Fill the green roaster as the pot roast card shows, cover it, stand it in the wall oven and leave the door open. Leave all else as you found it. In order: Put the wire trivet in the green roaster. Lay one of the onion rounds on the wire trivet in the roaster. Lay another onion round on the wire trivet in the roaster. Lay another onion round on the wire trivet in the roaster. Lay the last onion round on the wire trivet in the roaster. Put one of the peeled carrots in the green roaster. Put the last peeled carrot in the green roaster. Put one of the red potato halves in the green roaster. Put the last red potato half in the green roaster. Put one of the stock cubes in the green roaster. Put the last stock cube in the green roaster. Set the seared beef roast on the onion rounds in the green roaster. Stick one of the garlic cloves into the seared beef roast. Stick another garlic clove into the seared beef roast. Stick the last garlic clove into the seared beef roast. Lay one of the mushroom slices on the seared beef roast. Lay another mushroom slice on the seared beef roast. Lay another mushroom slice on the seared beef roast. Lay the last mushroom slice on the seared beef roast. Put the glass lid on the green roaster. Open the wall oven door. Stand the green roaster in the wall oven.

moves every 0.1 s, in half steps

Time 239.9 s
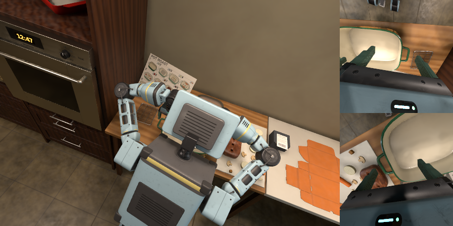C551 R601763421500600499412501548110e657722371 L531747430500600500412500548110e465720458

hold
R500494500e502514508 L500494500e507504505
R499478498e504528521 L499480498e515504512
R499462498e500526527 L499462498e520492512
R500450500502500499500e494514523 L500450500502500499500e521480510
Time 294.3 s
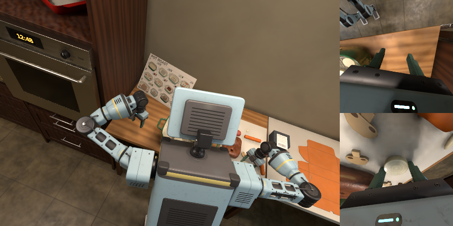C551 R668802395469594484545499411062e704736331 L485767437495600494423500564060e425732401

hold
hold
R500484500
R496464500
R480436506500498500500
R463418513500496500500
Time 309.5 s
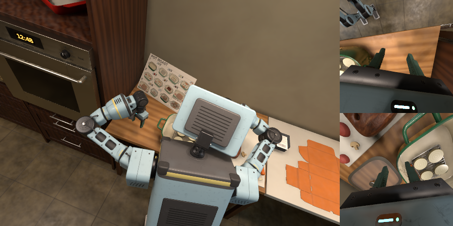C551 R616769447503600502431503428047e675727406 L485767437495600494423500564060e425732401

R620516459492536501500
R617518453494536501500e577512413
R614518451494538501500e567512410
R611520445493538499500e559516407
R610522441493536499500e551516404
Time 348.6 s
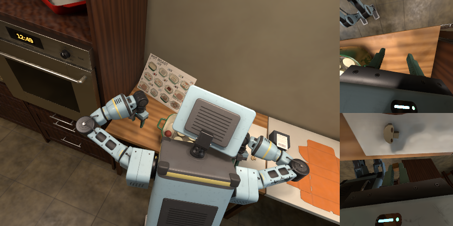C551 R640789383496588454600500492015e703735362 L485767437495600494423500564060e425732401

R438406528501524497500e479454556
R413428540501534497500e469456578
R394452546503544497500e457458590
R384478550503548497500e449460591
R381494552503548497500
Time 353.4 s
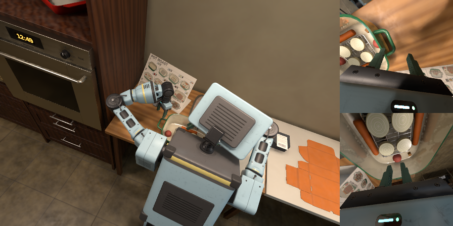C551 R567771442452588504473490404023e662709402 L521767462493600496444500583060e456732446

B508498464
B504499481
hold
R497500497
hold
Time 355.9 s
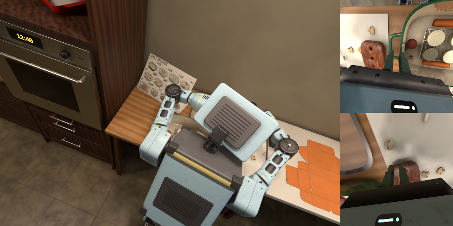C551 R656779456501600503593500463015e687719384 L611769423514598484415520549015e536724468

R520506505503486494500 L608524440493478493500e600508466
L608524440491478492500e594508460
R500500500 L605524443491478492500e584512459
L595522450493480493500e574512458
L573518462494486494500
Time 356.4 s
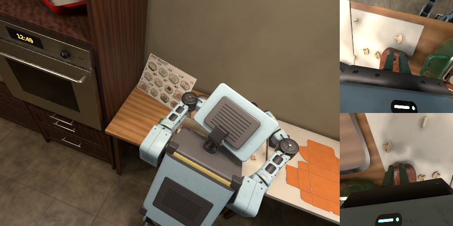C551 R658779456504600505595498469015e687720383 L638775408522596481409527530015e561727457

L545510477497492497500
L520506491499496499500
hold
hold
L501500501
L501502501
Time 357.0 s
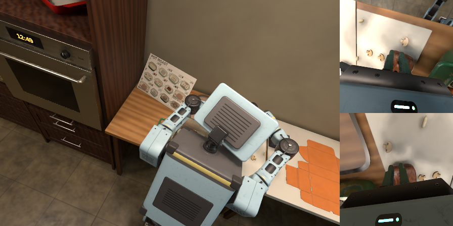C551 R658779456504600505595498469015e687720383 L644777405524595480408529526015e565728454

R503508497500502500500 L500512506501502499500
R506518494 L497528509
R507538493499504501500 L499556507499504499500
R507554493499504501500 L500578506
R506566494 L500578503
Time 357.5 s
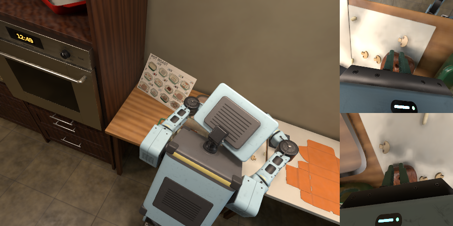C551 R660787455503600504594498467015e689724383 L644788406524595479409530528015e564735456

R503568497 L499564501e503528500
R500558500e500526506 L500546500
R500542500e499514504 L500530500
R500528500 L500514500
R499524499
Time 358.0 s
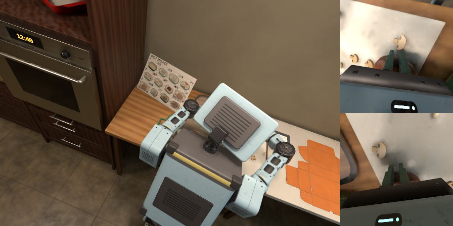C551 R660801455503600504594498467015e689730384 L644799406524595479409530528015e565741456

R500510500
hold
hold
R500500497
R496500485 L503500506
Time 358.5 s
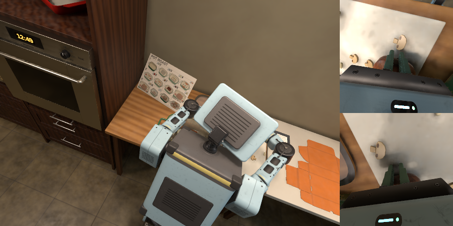C551 R660802454503600504594498467015e689731384 L644799406524595479409530528015e565741456

R490500473 L503500511
R490500473 L504500515
R493500482 L506502517
hold
L504502515
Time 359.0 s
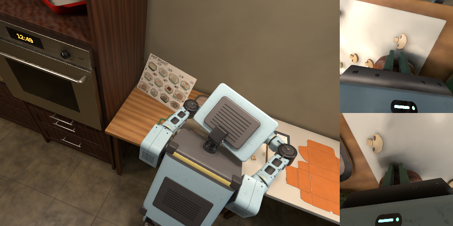C551 R659802451504600505594498466015e691730381 L644799407524595478409530528015e564741456

R496500493 L504502513
R496500493
L504502513
R494500492
L504502515
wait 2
R494488492 L503490514
R494474492 L503476514
R494450492 L506450514
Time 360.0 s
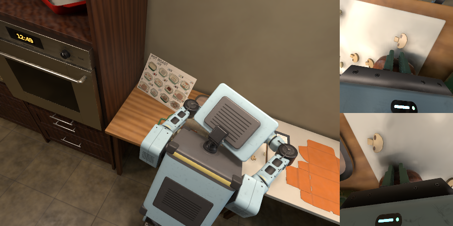C551 R659801450503600504594498466015e691729381 L644798407524595478409529528015e564740456

R493430490 L503428514
R494414492e500456492 L503412511
R494410492499500501500e496452490 L500408514504500499500e497468500
R490408493499504501500 L490408516504504499500e490446502
R483414492500510500500 L476414519501508499500e478442509
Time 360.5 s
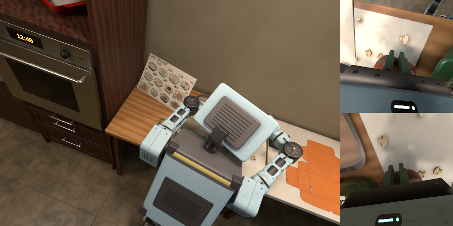C551 R658779450503600505594499465016e691719379 L644777407523595478409529531015e564730456

R469440489499522499500 L444436523501520499500e452462526
R455468487499532499500 L414464531503532497500
R445486485500538500500 L403482537503538497500
R443490484500540500500 L403490540503540497500
R440496478499540501500 L404494538504538499500
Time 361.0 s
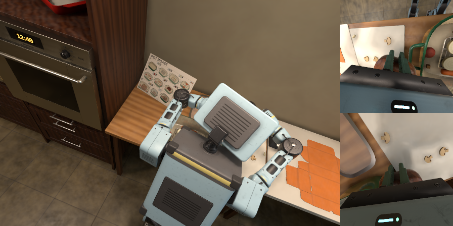C551 R649771449506600504579498439016e687713381 L622769412517595472423530556015e547729465

R437496478500540500500e478478514 L406494540504538499500
R436496477500538500500e476474513 L409492542501538499500
R432496476500538500500 L410492544501540499500
R429498473499538501500 L413494544503540497500
R426496473501538501500 L416494544501538496500e420508511
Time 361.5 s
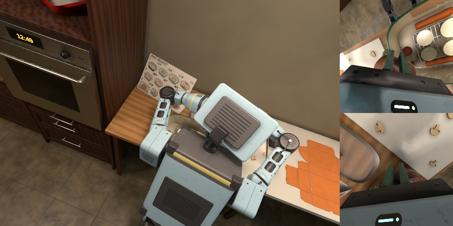C551 R635771444508600502550498414016e681709385 L596769420505595468449530581015e526734471

R425496471501538501500 L419496544501538496500
R422498471500538500500 L420496545503538497500
R419500472499538501500e455474523 L424496546503538497500
R416500472499538501500e452474523 L427498546501538496500
R412498470500538500500 L430498543501538496500
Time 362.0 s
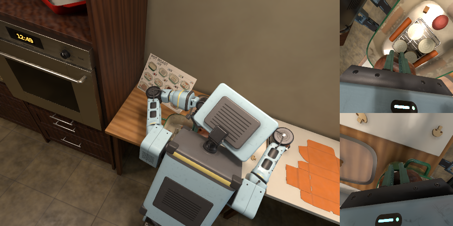C551 R618772438510600499514498401016e672704390 L572770430493595468482530594015e506737471

R409498470501538501500 L433498543501538496500
R408498472501538501500 L436498543500540494500e432488487
R406500473500536503500 L440498542500538494500e433470483
R408498475500534503500 L444496538501536496500e440466481
R413498477501530501500 L452496535501532496500e450476482
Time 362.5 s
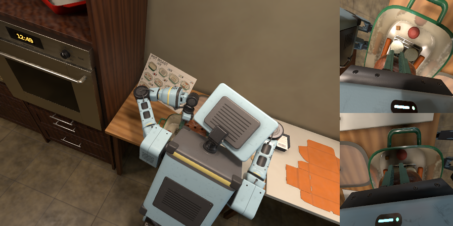C551 R599773432510599496478498403016e658700396 L552771441482594473517530594015e488734467

R432498484501522501500 L469496526501524496500e466482486
R450496491500514503500 L486496514500514494500e481486490
R469492498 L502494507
L508496500500500497500
hold
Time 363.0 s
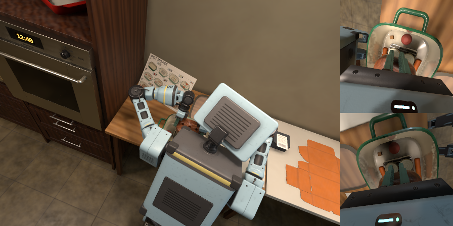C551 R591773429510599494464498407016e651699398 L546771445479595475529530591015e482732465

hold
R484504499 L513504498
R486516497 L513516496
R486536497e489514511 L514536494
R486554497e486518514 L514554494
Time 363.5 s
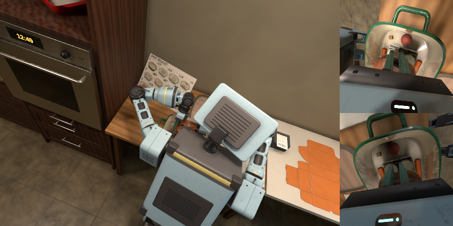C551 R591778429510599494464498407016e651700399 L546776444479595476529530591015e482734465

R484568499 L513566496
R484570502 L511568497
R484558502 L513558498
R486542500 L513544498
R484524502 L513524498
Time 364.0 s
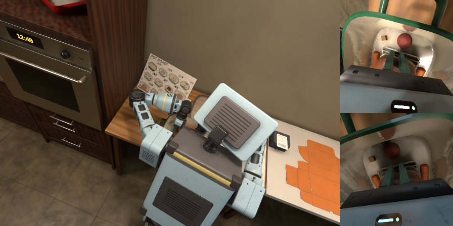C551 R591794428510599494464498407016e650709404 L546792444478595476529530591015e482742465

R484512502e486504506 L511514497
R482504502
R484502502 L507514498
R491502497 L500512500
R500502494 L492510503
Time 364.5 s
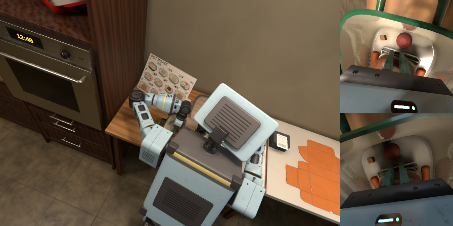C551 R591796428509599495465498406016e650709404 L546793444480595475530530591015e481742465

R508500494 L485508504
R513500493 L482502505
R510500496 L487500504
R504500499
hold
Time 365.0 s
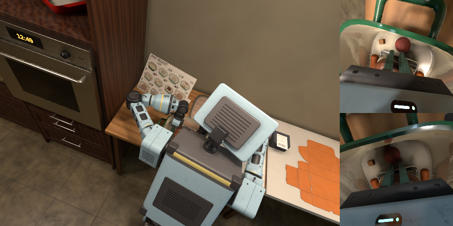C551 R593796427509599495466498406015e653709403 L543794445480595475529530591015e477743463

hold
R500488500 L500482500
R500472500 L501460499e499476501
R500446500 L501428499
R500426500e507460479 L503402497
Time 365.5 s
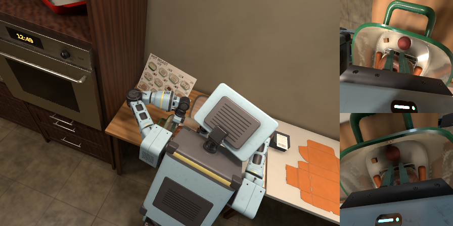C551 R593788427509600495466498406015e653706401 L543783445481595475529529591015e478738463

R500416500e504456476 L504386496
R500418500e504460476 L510380496
R501440499e500480489 L526388505e534428505
R500464500e501484490 L541402523e542412502
R500484500e500490494 L553430560e547414498
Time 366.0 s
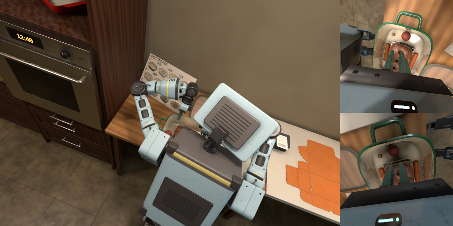C551 R593772427509600495466498406015e654697396 L550754448481595475529530591015e485721464

L555454590e549430498
L554468602e557444499
L548474597e559460502
L536480572e548476502
L522488546e531476497
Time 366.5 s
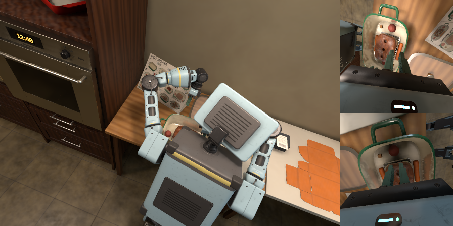C551 R593772427509599495466498406015e654697396 L562747471480595474529531591015e499707464

L510496524
R500498500
hold
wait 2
B500503499
B500507496
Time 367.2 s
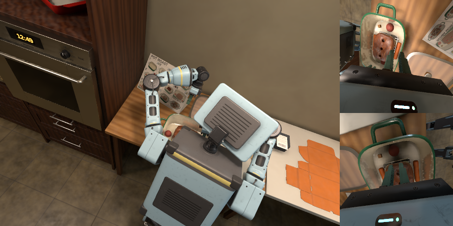C551 R593772427509599495466498406015e654697396 L563746473480595475529530591015e501706464

B500512492
B500517489
B500522487
B501526484
B501529482
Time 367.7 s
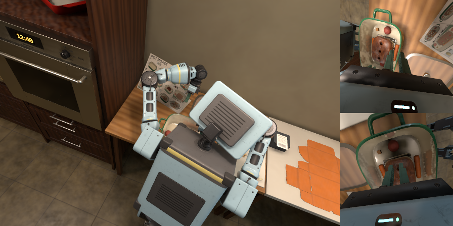C551 R588772430508600495462498408015e648697397 L559746477479595476533530590015e498706471

B501532480
B501534478
B501536477
B501537477
B501537477
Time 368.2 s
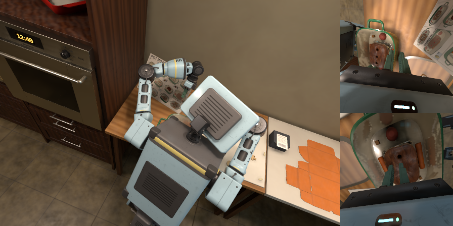C551 R579772438508599494455498411015e636697399 L554746487477595478540530587015e492706486

B501537477
B500536477
B500534479
B501531480
B501528482
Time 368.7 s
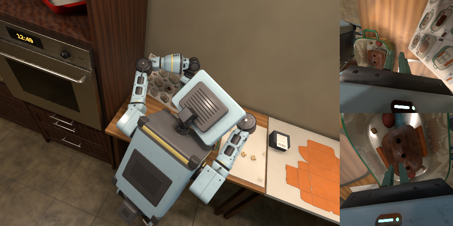C551 R570772445508599493447498415015e624697403 L549746497476595479547530583015e488706501

B501525484
B500521487
B500517490
B500512493
B500507496
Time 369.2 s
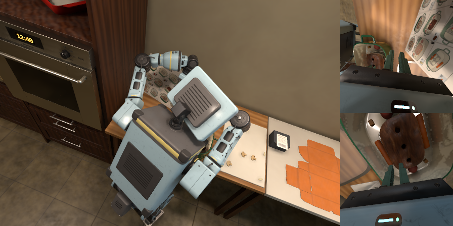C551 R565772450507599493444498417015e617697405 L547746502475595481551530581015e486706509

hold
hold
R518500501503506499517
R537498507508514498500
R570498514515524497500
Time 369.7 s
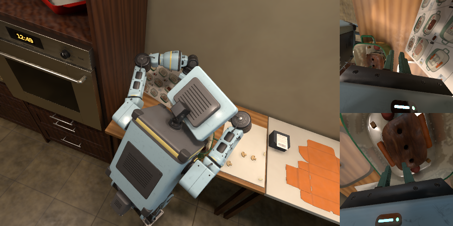C551 R569772451508600495440501420032e619696403 L547746503475595481551530581015e486706510

R599496519521534496500e547488446
R620496520524540495500e550488436
R625496523526544494500e548492435
R627496524528544495500e546500439
R629498525528544495500e541506443
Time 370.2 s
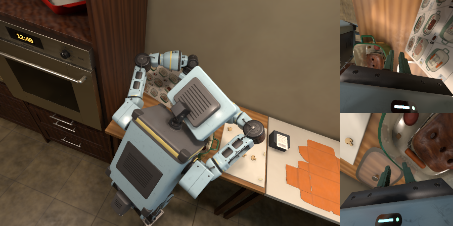C551 R599771457513598513416518449032e632695387 L547746503475595481551530581015e486705510

R630502523527544497500e539512447
R628506522529542498500e539522451
R628506522531542499500e547542453
R628512522530542501500
R630514523530542503500
